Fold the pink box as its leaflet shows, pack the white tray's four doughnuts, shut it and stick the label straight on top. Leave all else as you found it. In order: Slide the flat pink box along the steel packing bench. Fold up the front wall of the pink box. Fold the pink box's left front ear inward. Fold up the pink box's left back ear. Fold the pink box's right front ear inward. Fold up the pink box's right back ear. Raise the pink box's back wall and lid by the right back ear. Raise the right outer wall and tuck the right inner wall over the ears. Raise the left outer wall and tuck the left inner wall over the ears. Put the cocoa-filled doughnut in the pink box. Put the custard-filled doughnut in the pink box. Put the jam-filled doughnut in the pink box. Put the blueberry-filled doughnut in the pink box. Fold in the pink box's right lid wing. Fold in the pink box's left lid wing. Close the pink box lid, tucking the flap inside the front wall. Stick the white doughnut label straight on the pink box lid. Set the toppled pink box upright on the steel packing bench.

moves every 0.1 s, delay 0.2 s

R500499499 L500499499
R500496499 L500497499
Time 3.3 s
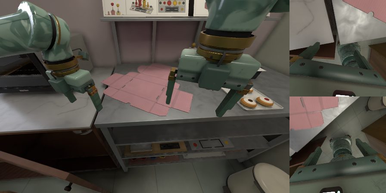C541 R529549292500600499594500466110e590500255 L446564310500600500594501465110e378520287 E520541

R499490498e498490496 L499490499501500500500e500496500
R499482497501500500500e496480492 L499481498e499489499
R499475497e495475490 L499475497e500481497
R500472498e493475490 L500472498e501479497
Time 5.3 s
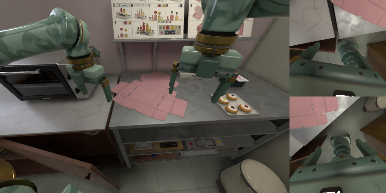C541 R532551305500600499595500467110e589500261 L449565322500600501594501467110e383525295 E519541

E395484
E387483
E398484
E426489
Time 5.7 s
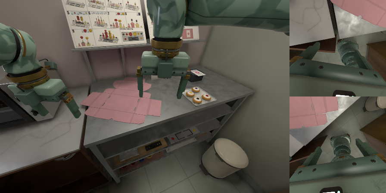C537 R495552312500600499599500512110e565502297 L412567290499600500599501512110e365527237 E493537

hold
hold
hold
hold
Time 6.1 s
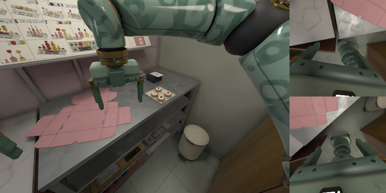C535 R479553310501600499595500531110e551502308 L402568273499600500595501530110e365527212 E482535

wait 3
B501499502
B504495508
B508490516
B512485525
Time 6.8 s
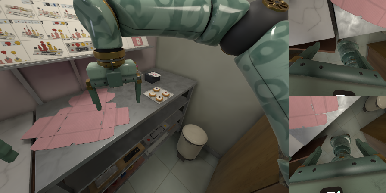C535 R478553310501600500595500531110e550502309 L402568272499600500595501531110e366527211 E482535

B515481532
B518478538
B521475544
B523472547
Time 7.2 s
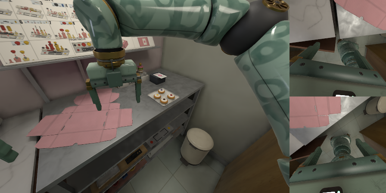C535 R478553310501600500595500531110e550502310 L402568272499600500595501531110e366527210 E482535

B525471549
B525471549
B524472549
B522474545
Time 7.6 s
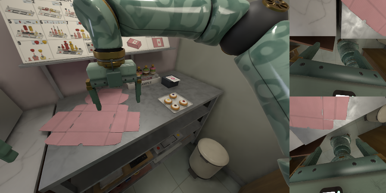C535 R478553310500600500595500531110e549502311 L402567272499600500595501531110e366527210 E482535

B520476541
B517479535
B513484527
B509488520
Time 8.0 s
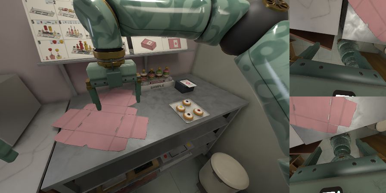C535 R478553310501600499595500531110e550502310 L402568272499600500595501531110e366527210 E482535

B505493511
hold
hold
hold
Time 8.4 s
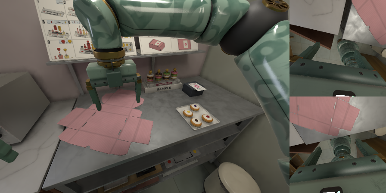C535 R478553310501600499595500531110e550502308 L402568272499600500595501531110e365527211 E482535

hold
hold
R493516513503506500490 L501509520502500501460
R485532527505511500500 L501519540503500501460
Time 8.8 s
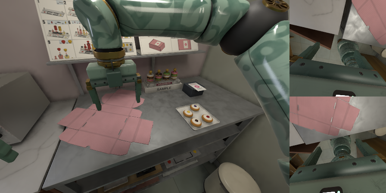C535 R478553310500600500595500530110e550502308 L402568273499600501595501531107e365527211 E482535

R482539535506513501500 L501524549503500501460
R482538534506513501500 L501524549504500501460
R483537532506513501500 L502522547505500501460
R483537532507514501500 L502522546505500501470
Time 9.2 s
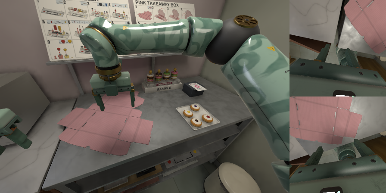C535 R472568322501600507599498514100e543510311 L402577291498600504595501531029e368529226 E482535

R483537533507514501500 L501523547505500501500
R483537533507513501500 L501523548505500502500
R483538532507513500500 L501522548505500502500
R483538532507513500500 L502522547505500501500
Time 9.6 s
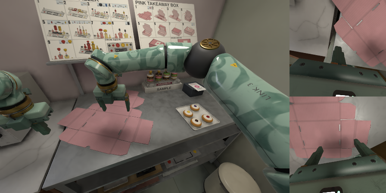C535 R463587338504599517600498491100e533521313 L403588315496599510595501531000e373534241 E482535

R482538533507513501500 L502523548505500501500
R484534530506512501500 L501523548505500501500
R490521519504508501500 L501523548505500502500
L501521544505500502500
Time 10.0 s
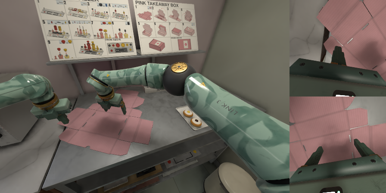C535 R457603351508597523596499473100e519534310 L403599335495599516595500531000e382541256 E482535

R500500500 L502512527504500501500
L501504509
R500499499
hold
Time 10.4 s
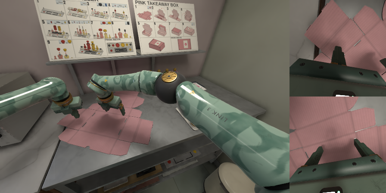C535 R456604352507597524596500471100e517536310 L403604345493598519595500531000e390545264 E482535

hold
hold
L501498500
hold
hold
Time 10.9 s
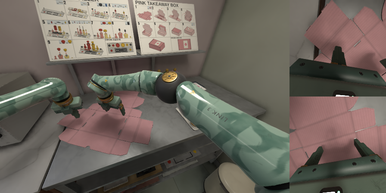C535 R456603352507597525596500472100e517536310 L404603345493598520595500531000e390545264 E482535

hold
R500513500 L500513499
R500525500 L500525499
R500520500 L500519500
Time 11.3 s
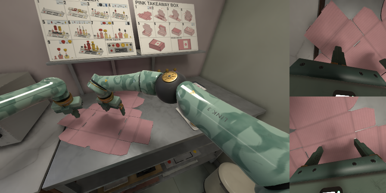C535 R456607352507597525596500472100e517537310 L404607345493598520595500531000e390547264 E482535

R500506500 L500505500
hold
hold
hold
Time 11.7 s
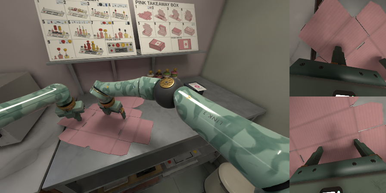C535 R456611352507597525596500472100e516541310 L404610345493598520595500531000e390549264 E482535

hold
hold
L500500499
hold
hold
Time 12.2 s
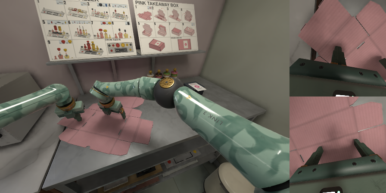C535 R456611352507597525596500472100e516541310 L404610345493598520595500531000e390549264 E482535

hold
R500500500 L500500499
R500503500 L500503499
R500505499 L501505500
R500505499 L501506500
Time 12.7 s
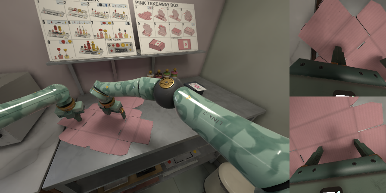C535 R456612352507597524596500472100e516541310 L403611345493598520595500531000e390550264 E482535

R500504500 L501507500
hold
hold
R502504499500498501500 L503506494
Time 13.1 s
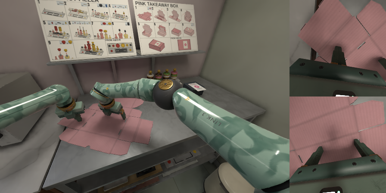C535 R456612352508597525596500472100e516542310 L403611346493598520595500531000e390550265 E482535

R506505496500494501500 L509506484
R510505494500492500500 L514506476
R512505493500491501500 L515506473
R512505492500491501500 L515506473
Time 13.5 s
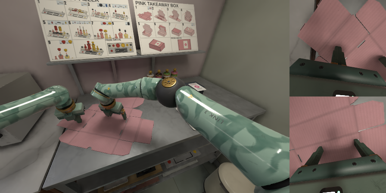C535 R458612351507597525598499479100e520540312 L406611340493598521595500531000e386549261 E482535

R512506492500491501500 L516506472
R511506492500491501500 L516506473
R511506492500490501500 L517506472
R511506492500490501500 L517507473
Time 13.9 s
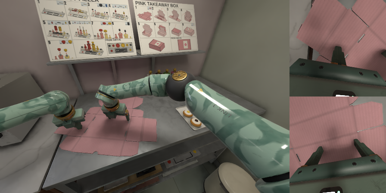C535 R463612347502596526600499494099e528537315 L413611328493597521595500531000e381548255 E482535

R512506491499491501500 L518507473
R512506491499491501500 L519506473
R511505491499491501500 L519506473
R511506491499491501500 L519506473
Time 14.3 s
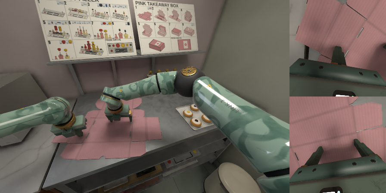C535 R466612343499596527600499507099e534535317 L419611319493597522595500531000e378547251 E482535

R511505491499491501500 L519505473
R511505490499491501500 L520505473
R511505490499491501500 L521505473
R511506489499491500500 L521505474
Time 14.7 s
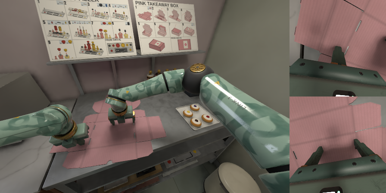C535 R471612339495596526597499523100e540533319 L428611307493597522595500531000e377546250 E482535

R510506489499491501500 L521505474
R508505490499493500500 L518505479
R505505495499497500500 L510505489
hold
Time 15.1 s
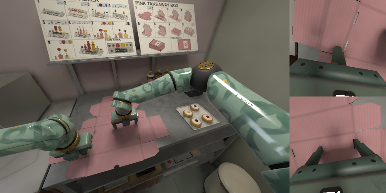C535 R474612335492596525594500533100e545532319 L435611299493597521595500531000e378545251 E482535

L501505498498500499500
hold
hold
L510488493497501499500
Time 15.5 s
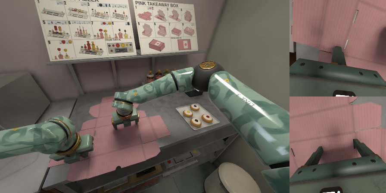C535 R474612335491596525594500534100e546532319 L435611298493598521595500531000e378544251 E482535

R502505499 L521478485494501498500
L531482480494501498500
R502506499 L538493476494501499500
L540498475494501499500
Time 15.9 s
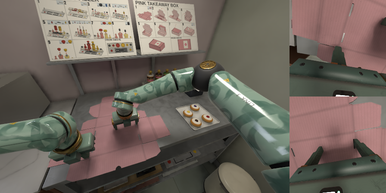C535 R474612335491596525594500533100e546532319 L444605293496599515595500530000e381539255 E482535

L540500476494502498500
L539502476494502498500
L537506478494501498500
L525521485494501498500
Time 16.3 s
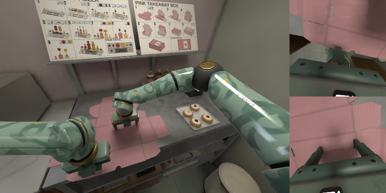C535 R474612335491596525594500533100e546532319 L461605282497600506596501528000e393535266 E482535

L512533492495501498500e508532508
L504524497497501498500e501525502
hold
hold
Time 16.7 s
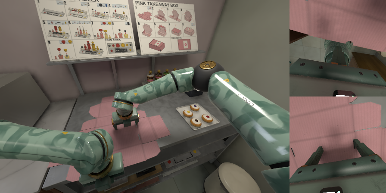C535 R474612335491596525594500533100e546532319 L468615277500600499596500526000e398544270 E482535

hold
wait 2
L501500501
hold
L500500501
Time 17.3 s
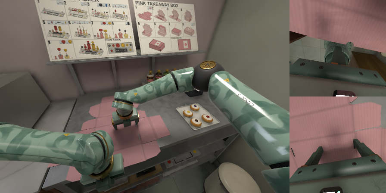C535 R474612335491596525594500533100e546532319 L468615278500600499596500526000e398544270 E482535

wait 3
R501508500
R501510500
R501512500
hold
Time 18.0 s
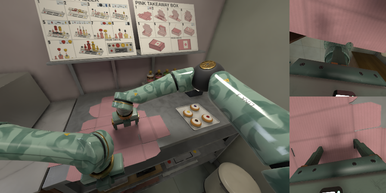C535 R474612335491596525594500534100e546532320 L468615278500600499597500526000e398544271 E482535

L500501501
hold
hold
hold
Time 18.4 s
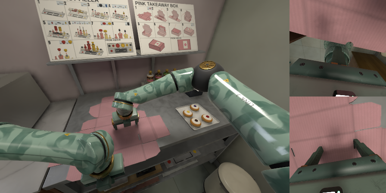C535 R474612335491596525594500534100e546532320 L468615278500600499596500526000e398544271 E482535

R501513500 L499500502
L499500504
L498500506
L498500507
L498500507
L499500507
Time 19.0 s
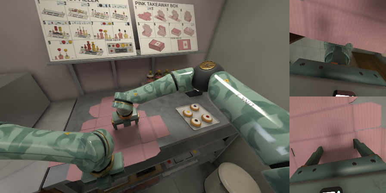C535 R474612335491596525594500534100e546532320 L468615280500600499597500526000e397544270 E482535

L499500506
L498500506
L498500507
L500500501
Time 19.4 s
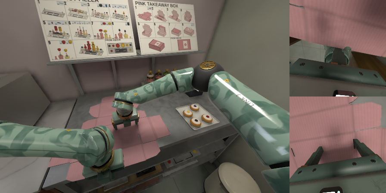C535 R474612335491596525594500534100e546532320 L467615282500600499597500526000e397544270 E482535

R501514499
hold
hold
hold
